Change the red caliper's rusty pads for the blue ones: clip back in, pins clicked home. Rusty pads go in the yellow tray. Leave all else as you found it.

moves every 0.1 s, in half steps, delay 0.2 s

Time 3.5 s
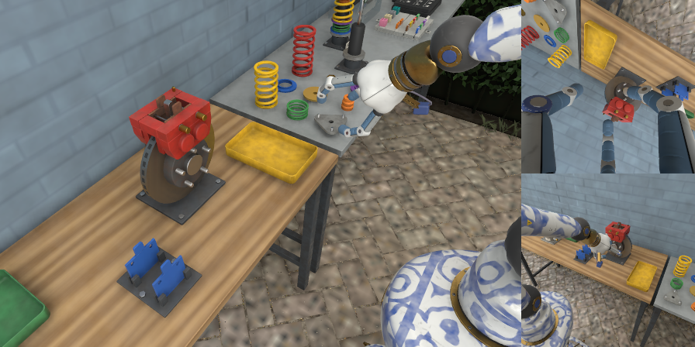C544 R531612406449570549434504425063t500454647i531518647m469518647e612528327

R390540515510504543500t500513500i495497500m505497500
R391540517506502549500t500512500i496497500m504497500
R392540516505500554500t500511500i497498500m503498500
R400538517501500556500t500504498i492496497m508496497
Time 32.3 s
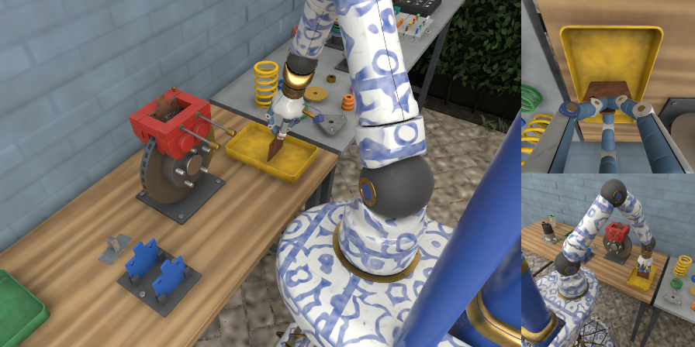C544 R511673463481597512412489454004t500491645i507503645m488507647e535546409

R515510490t500495500i506504500m496502499
R524518482t500493501i509506501m494503499
R531526478t500493501m496503500
R534534479t500495501m499501500
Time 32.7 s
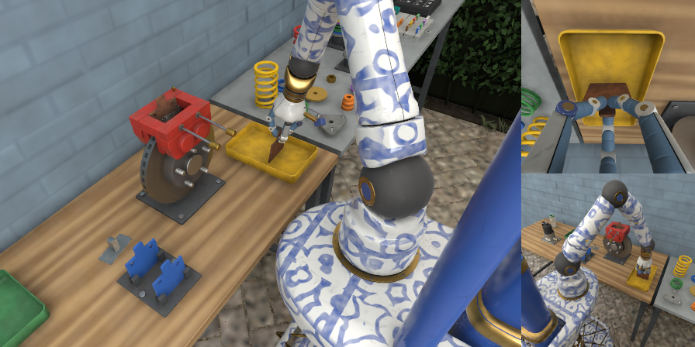C544 R513674462481597512412489454011t500487645i510505645m486508646e537547409

R531536481t500495501i503503501m499501501
R522530486t500490501i507505501m494503501
R515524490t500489500i507504500
Rt500491500
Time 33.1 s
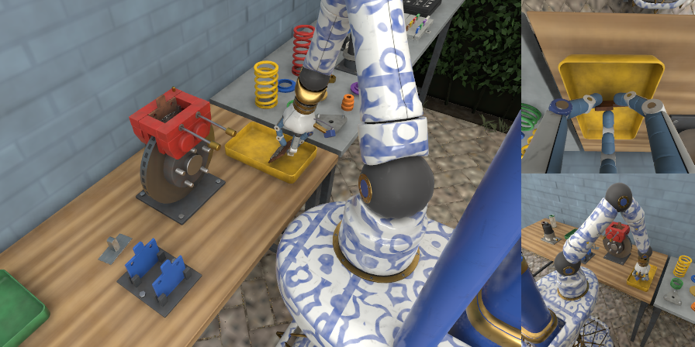C544 R519681458481597512412489454024t500480647i517510646m482510646e542549413

Rt500497500
R500500500t500502500i501501500
hold
hold
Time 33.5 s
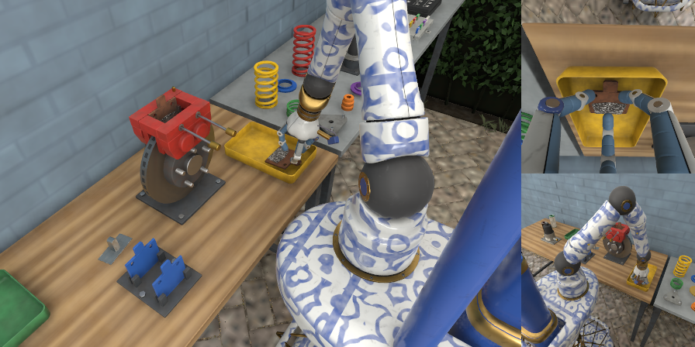C544 R521684457481597512412489454040t500470647i523513646m477513647e544550415

Rt500501500
R500498500
R500490500
R500476500
R499454498
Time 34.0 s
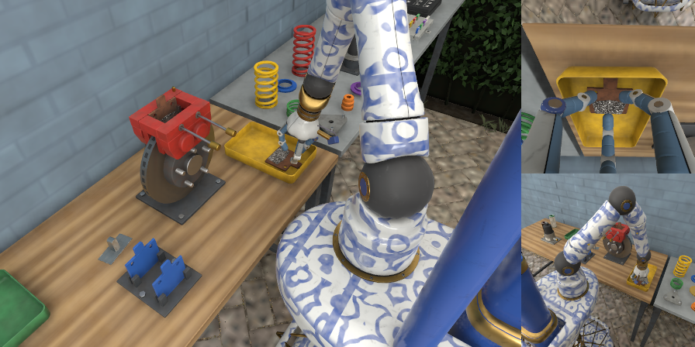C544 R521683457481597512412489454038t500473647i523513646m477513647e544549414

R499434498t500503500i498499500m503498499
R494420497499500498500t500505500i496498500m505497499
R485412494498500496500t500505500
R472400490496500493500t500501500i500499500m501500500
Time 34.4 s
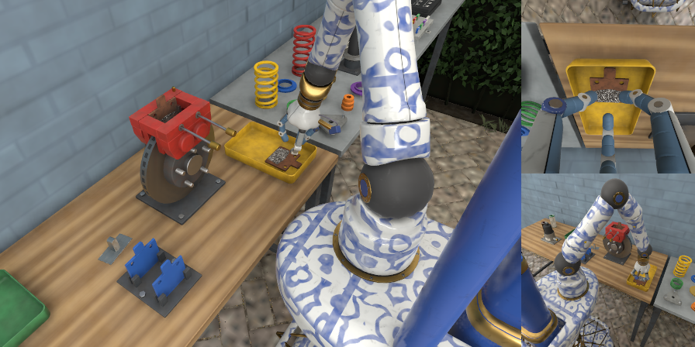C544 R520671456481597512412489454033t500475647i522513646m479512646e542542405

R463390486492500490500t500506498i493496497m507496497
R456382483491500489500t500501500i499499500m501500500
R454380482491500489500t500506498i493496497m506496497
R454378482491502489500t500512495i486492493m514492493
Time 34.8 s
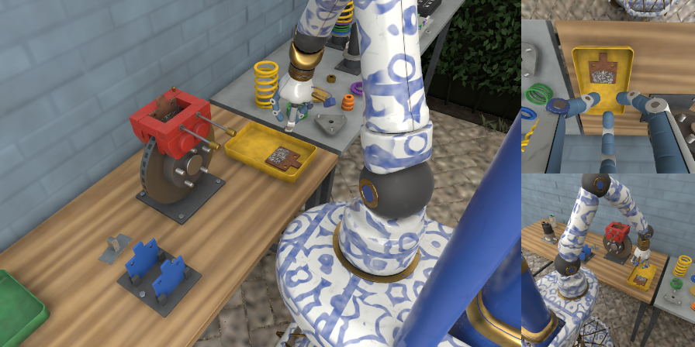C544 R513649454487599509411492455023t500480646i517510645m484509645e538534389

R454378482491502489500t500499501i501501502m498501502
R448382481491500489500i505503503
R440386478492500490500
R424400474492500490500
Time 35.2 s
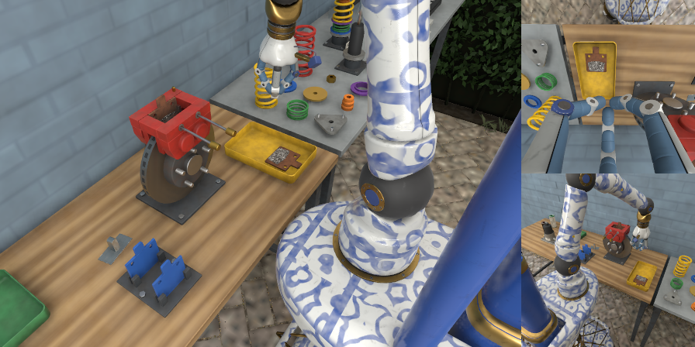C544 R504624450495600504410497456017t500482646i514508645m486508645e539531379

R407420469493500492500i502501501m498501500
R389448465t500499500
R379472462496500497500
R373492460
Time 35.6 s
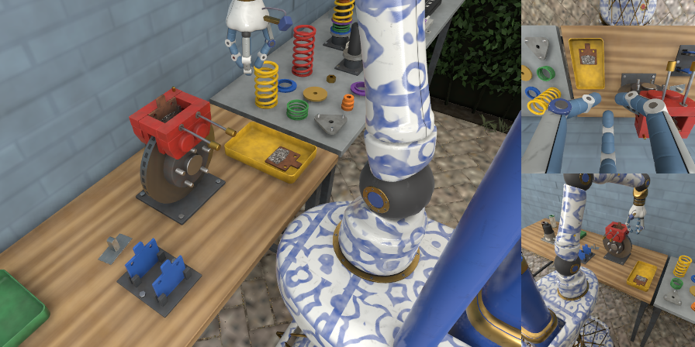C544 R486607444500600500410500456025t500479647i518510647m482510647e534532379

R373504460e432526513
R379510462
R385510461
R403512469
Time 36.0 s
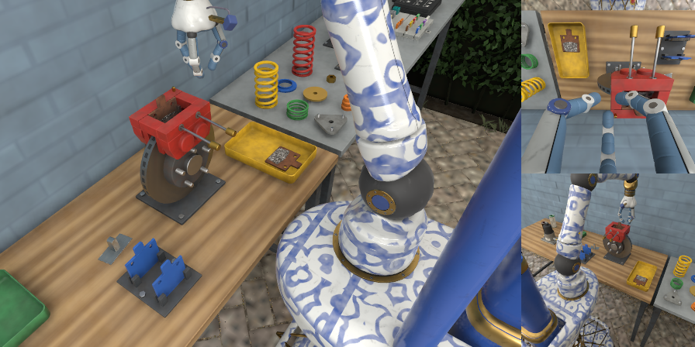C544 R461606436502600499410501456026t500479647i518510647m482510646e520537382

R425512475
R456516486
R481518495
R495514498
